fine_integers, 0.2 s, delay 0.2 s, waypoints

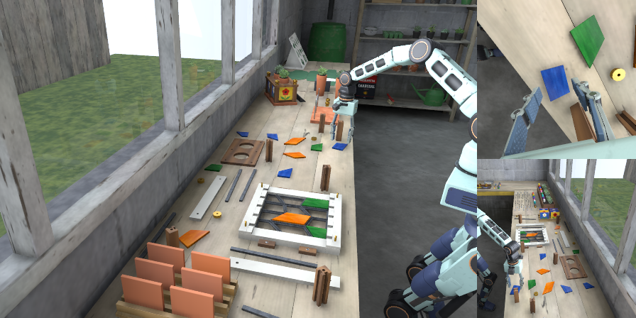R 607 -261 51, 0 0 -100, 99 11 0, 65. Base. Camera -4 1308 708, 55 -71 -43, -79 -62 1
60677,-26117,5068,20903,23415,9,6482,0,0,0

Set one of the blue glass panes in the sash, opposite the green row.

60703,-25923,3553,20901,23412,5,6484,1,0,0
